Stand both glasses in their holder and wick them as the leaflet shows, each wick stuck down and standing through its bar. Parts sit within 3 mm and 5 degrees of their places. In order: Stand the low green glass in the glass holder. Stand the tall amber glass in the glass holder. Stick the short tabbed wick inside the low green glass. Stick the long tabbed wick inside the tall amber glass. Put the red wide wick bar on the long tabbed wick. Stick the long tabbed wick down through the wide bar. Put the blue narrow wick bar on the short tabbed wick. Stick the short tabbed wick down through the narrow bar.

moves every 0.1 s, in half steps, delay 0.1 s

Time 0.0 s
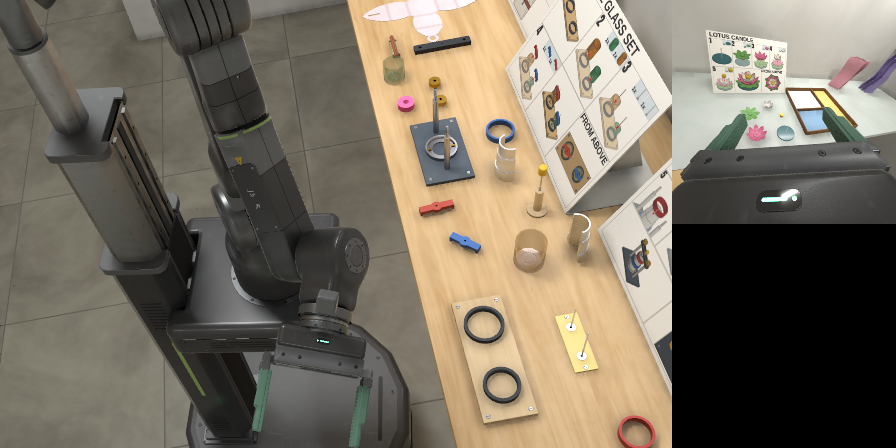C553 R466730338480530407405472511110e447637434

hold
R503502514498504499500
R503506534499510497500
R506510559498518495500
R506514578496526494500
R508518590496532494496
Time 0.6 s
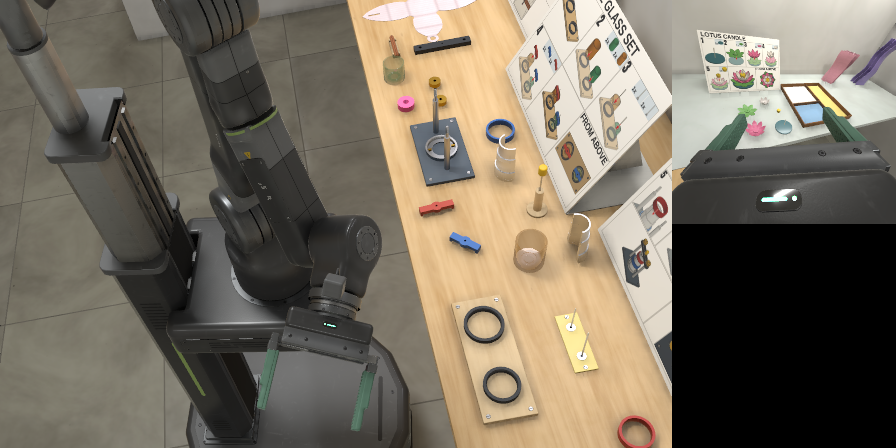C553 R467732350470530409406476523110e451637435

R508520596496532494500
R506520600496534494500
R505520602495536491500
R507522607495536491496
R510524612497536492500
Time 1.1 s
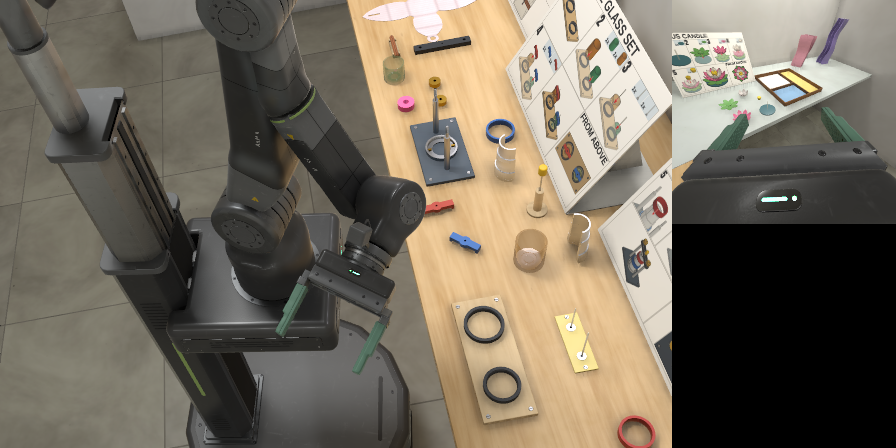C553 R469737374448529420415483549102e462639437

R509524614497538492500
R509524614497540492500
R511524615495540491496
R512524616495540491500
R512524616497540492500
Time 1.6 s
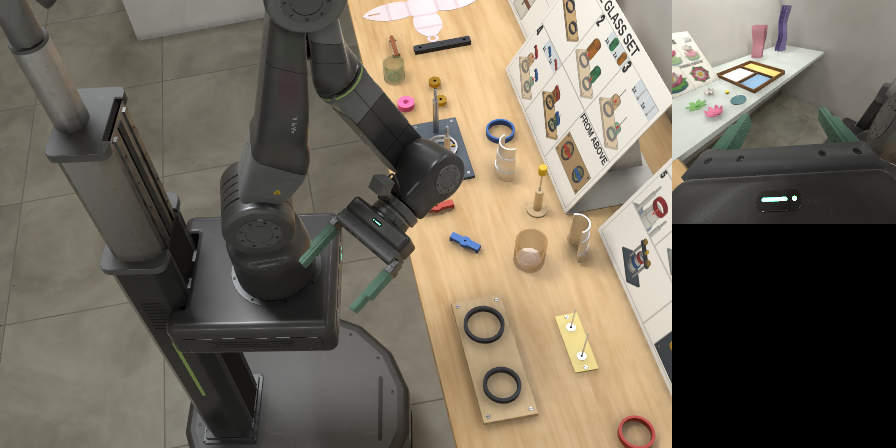C553 R472743404426530439435492575098e476642448

R511524615497538492500
R512524616496538490496
R512524616496540490500
R512524616495540491500
R514524616495540491500
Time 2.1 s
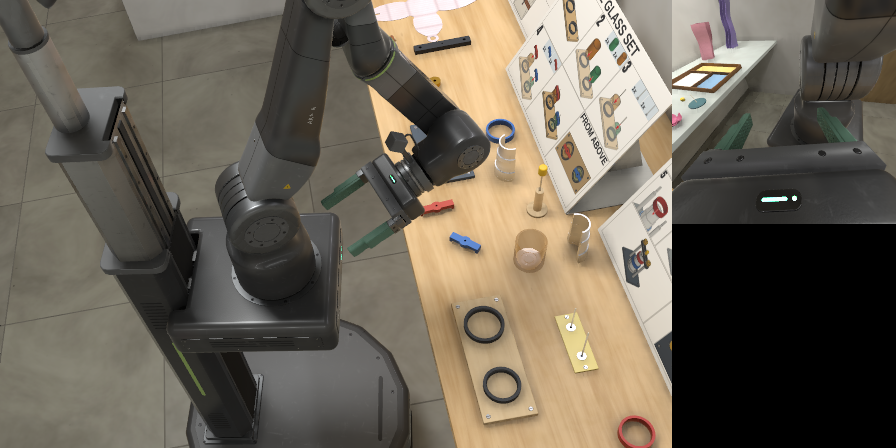C553 R475750438412535468466500594094e486647459

R516524617496540490497
R516524617498540490500
R516526617497538492500
R517526615495538491500
R517524615496540490496
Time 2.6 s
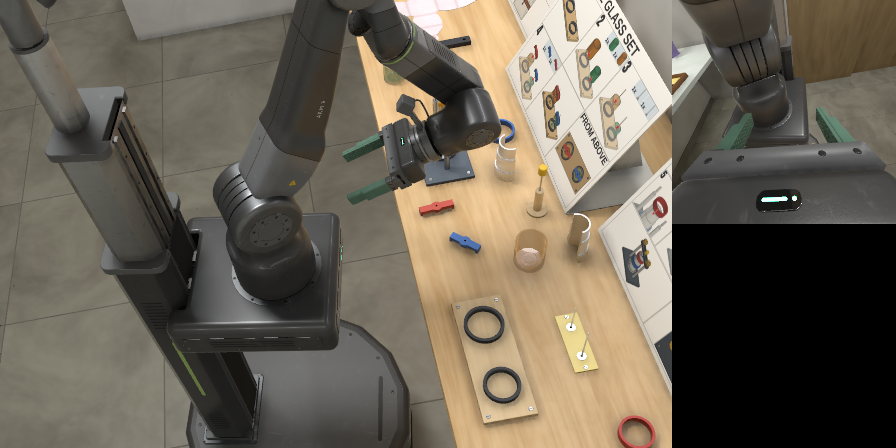C553 R479756467409540494496506600091e489650465

R519524616496540490500
R520524614496540490500
R521526615496540490500
R521526615496540490496
R521524615495540491500
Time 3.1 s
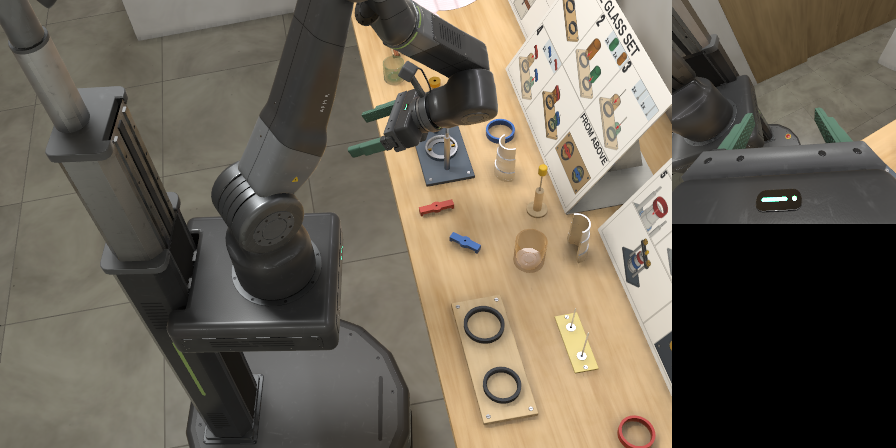C553 R484763501417549525534510593083e490652473

R522524613495540491500
R522524613496538490500
R524524614496538490497
R525524612496540490500
R526524610496540490500
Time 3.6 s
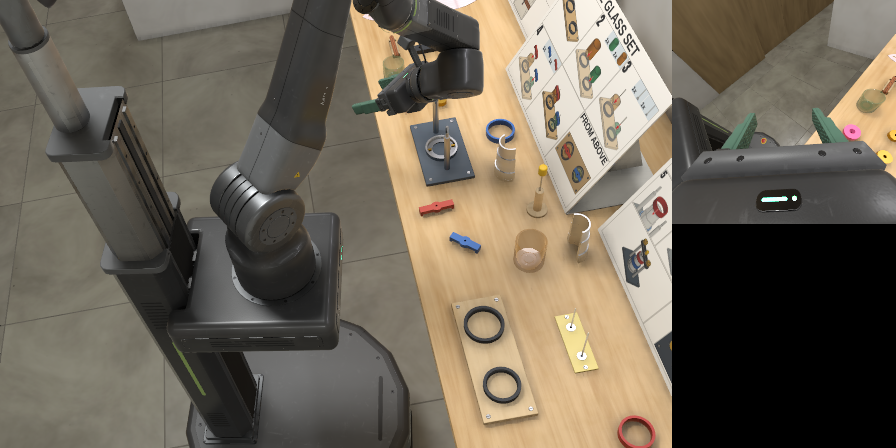C553 R489769529431556546561511578080e489654480

R526524610496540490500
R525524612496538490496
R526524610496538490500
R527522607496540490500
R526522598496538490500
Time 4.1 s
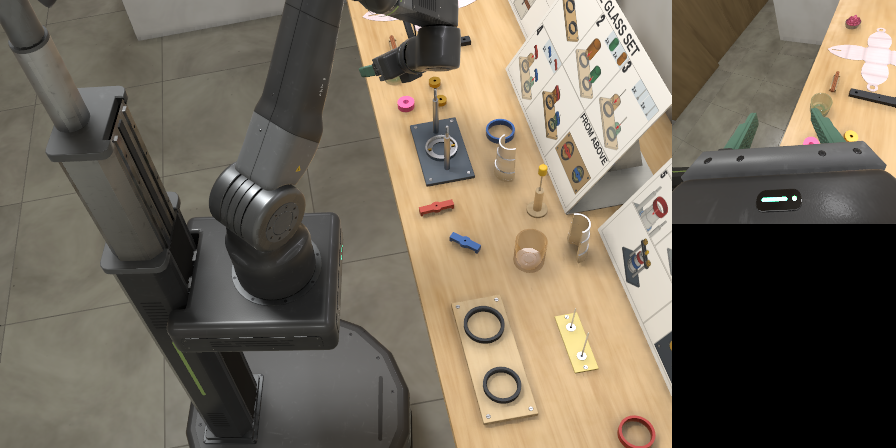C553 R495776559455563563585508553076e485657490

R524526584498536490500
R519536553498536490500
R515546526496538490500
R513544510495534491500
R508538501496528494500
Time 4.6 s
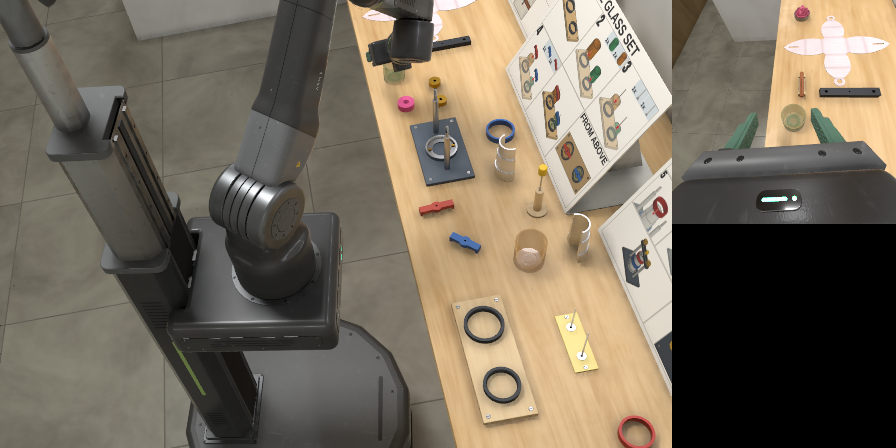C553 R500787576485569571598502519076e482662501

R506522496498516495500
hold
R501498498
hold
hold
hold
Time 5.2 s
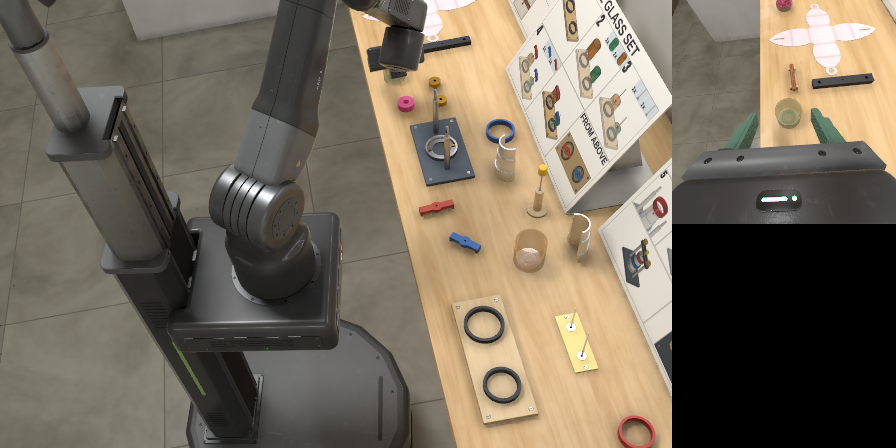C553 R501790575491570571599500513076e482662502

R499498497
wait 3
R501512507
R505524515
R505532519
R502530520
R499530519
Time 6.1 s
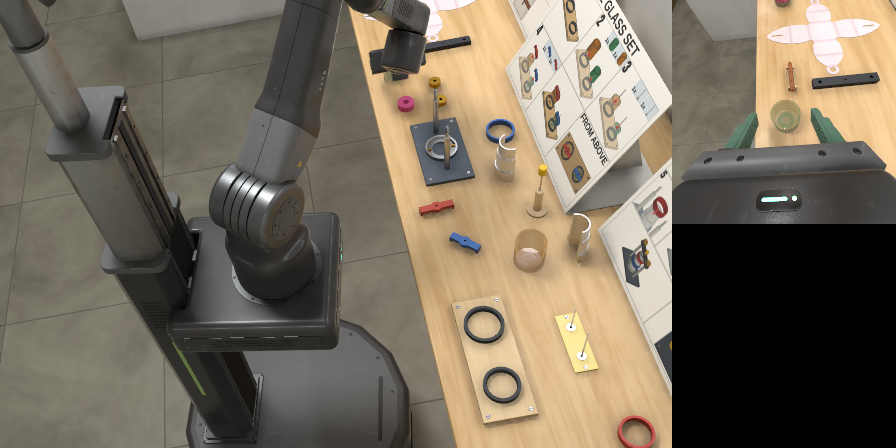C553 R502796580491570571599500513076e485668507

R499528517
R498526514
R496522514
R499510508
R499502502
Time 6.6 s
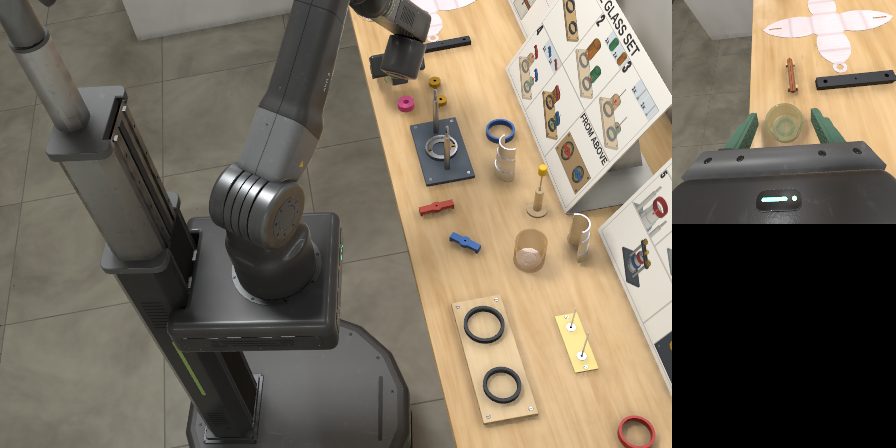C553 R502802584491570571599500513076e486673512

hold
R499498497500500500460
R499498497500500500460
R499498497500500500460
R499500497500500500460
R499500497500500500460
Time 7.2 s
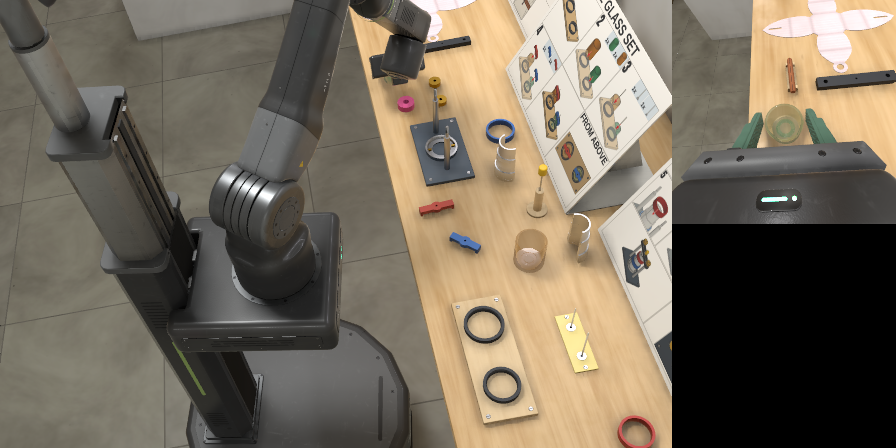C553 R502802584491570571599500513050e486673512

R498498499500500500490
R498498499500500500490
R499498497502500501490
hold
R501500498500500500500
hold
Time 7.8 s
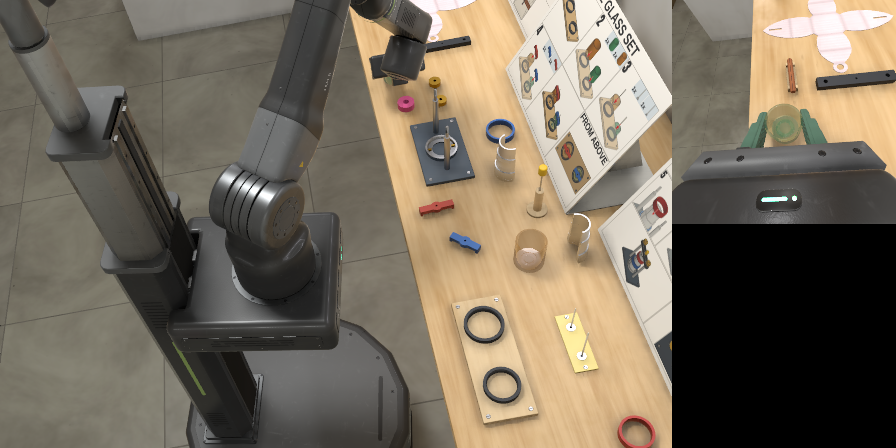C553 R502802584491570571599500513046e487673512

hold
hold
R499478497
R501456492500502500500
R504436476500508500500
R506422459500512500500
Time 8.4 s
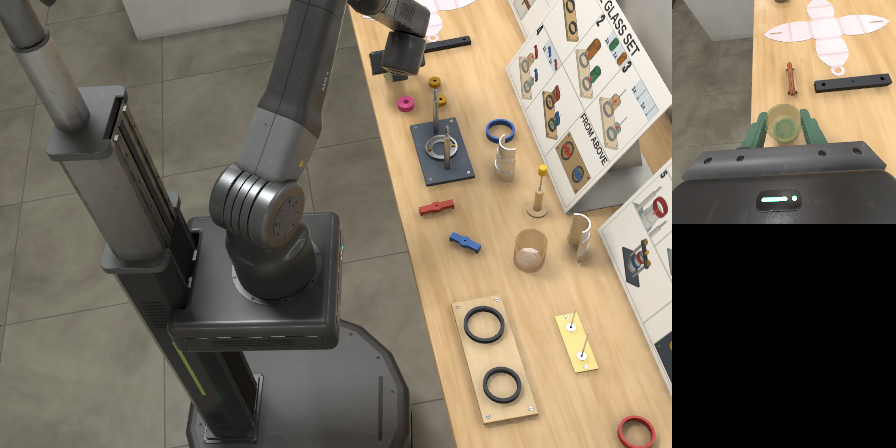C553 R502798583491570571599500512046e485670510

R509412447500514500500
R512410440500514500500
R512414434500516500500
R513420427500518500500
R515430417500518500500
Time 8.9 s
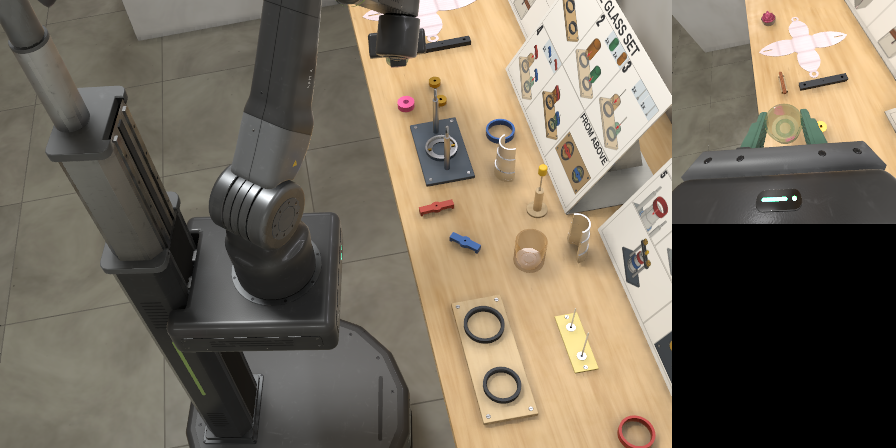C553 R505774567502570571600501497046e472649486

R516442409500518500500
R517460401500518500500
R518474395500518500500
R519488393498518499500
R519496391498516499500
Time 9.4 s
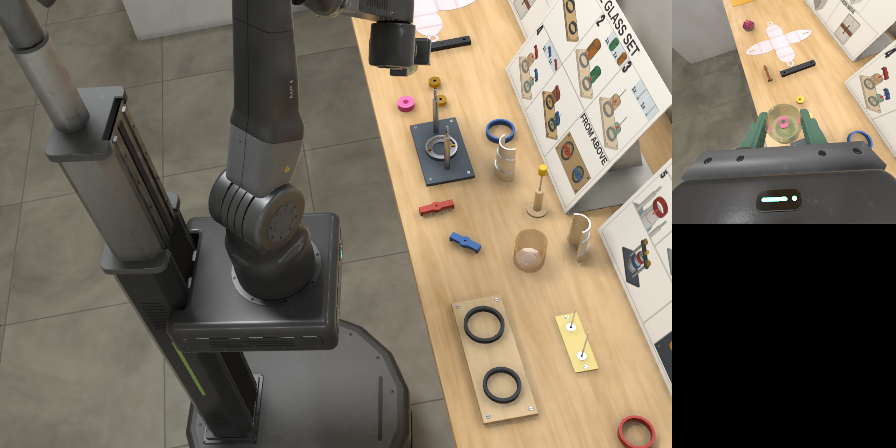C553 R509762544512570571598501482046e464642468

R520500389500516500500
R520500389500516500500
R519500391498516499500
R519502391498518499500
R519502391500518500500
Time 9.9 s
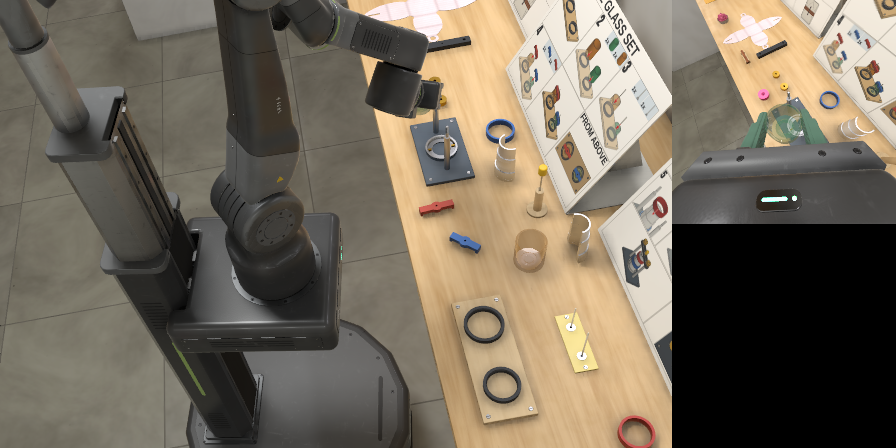C553 R514761515523570568595500468046e459638454

R519500391500516500500
R519502391500516500500
R519502391498516499500
R520502389498516499500
R520500389500518500500
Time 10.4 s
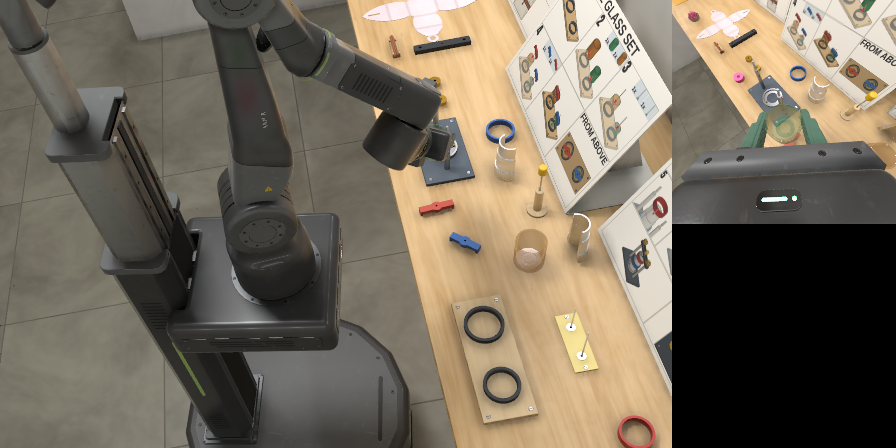C553 R519762486533570564589500454046e455637446

R520500389500518500500
R522502390497516501500
R522502390497516501500
R521500392498516499500
R519500391500516500500
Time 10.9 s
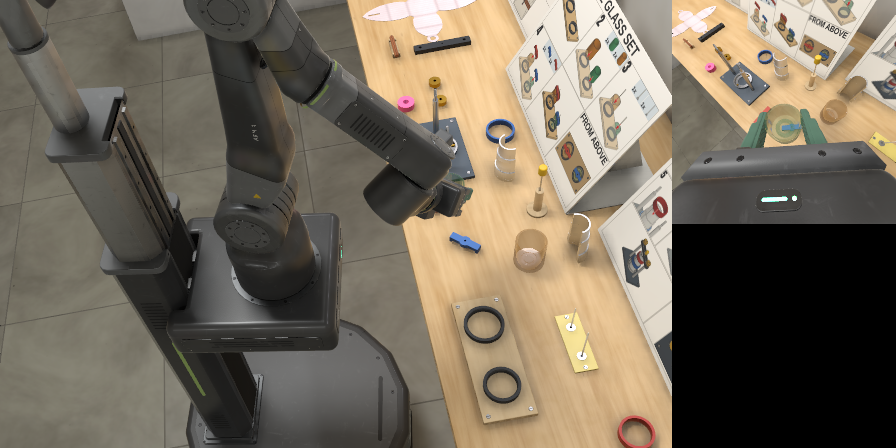C553 R524762456542570558580500440046e458638440

R520502389500518500500
R521502387498518499500
R520504389498516499500
R521514392500518500500
R520528394500518500500
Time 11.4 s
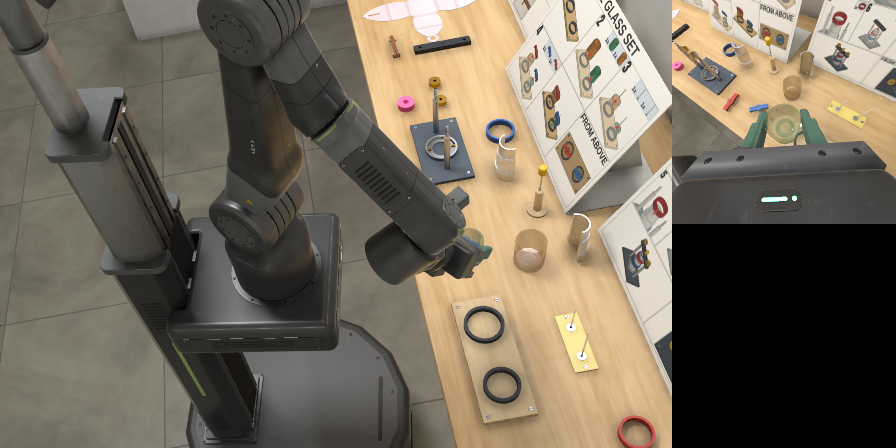C553 R529762427551570550570500429046e464640430

R518544399498520499500
R517558407497520501500
R515570417499520502500
R514578426500518500500
R510576435498516499500
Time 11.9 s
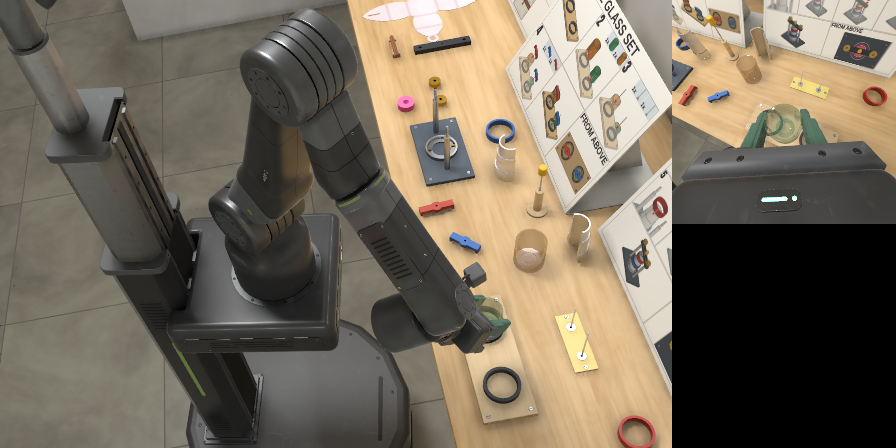C553 R534775401559570541557501418046e477648410

R509568443498516499500
R507552457500512500500
R504536474500508500500
R501516487
hold
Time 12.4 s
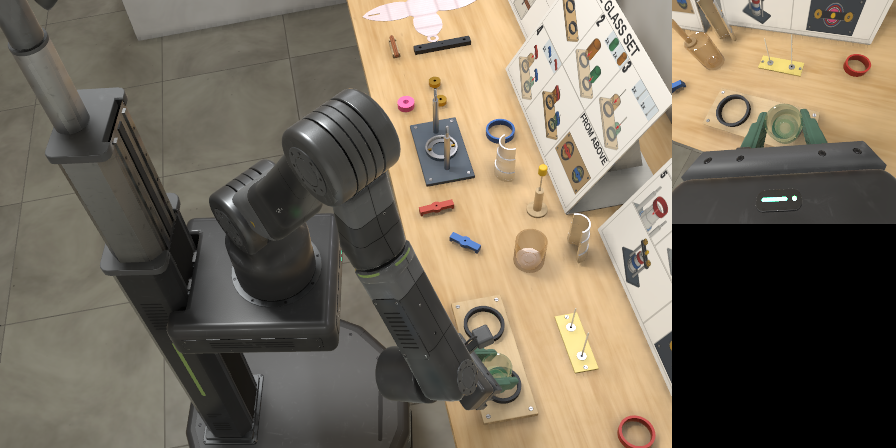C553 R537791387563570534546500411046e486660393

hold
hold
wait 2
R500498504
R500498506
hold
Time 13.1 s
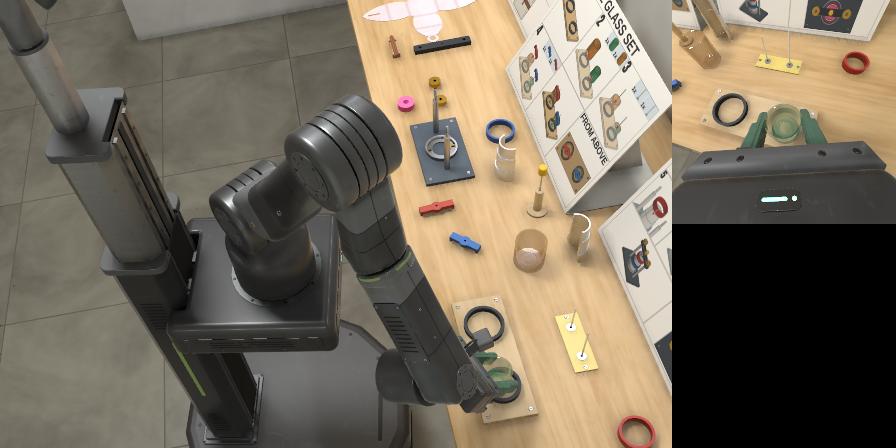C553 R537792387564570533546500411046e486660392

hold
hold
R508504508
R517510516
R516516513
R508518508
